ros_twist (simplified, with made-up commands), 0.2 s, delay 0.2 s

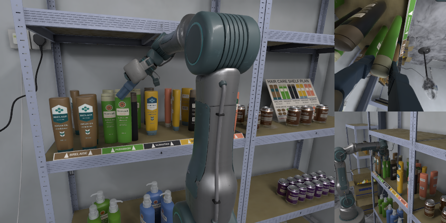R 442 157 1234, 21 65 -73, -97 26 -4, 39. Base. Camera -296 193 1333, 93 -29 -22, -29 -96 1

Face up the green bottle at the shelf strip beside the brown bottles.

twist: {linear: {x: -0.010, y: 0.100, z: -0.025}, angular: {x: 0.00, y: 0.03, z: 0.40}}
gripper: {position: 0.000}
cmd_vel: {linear: {x: 0.000, y: 0.000}, angular: {z: 0.00}}
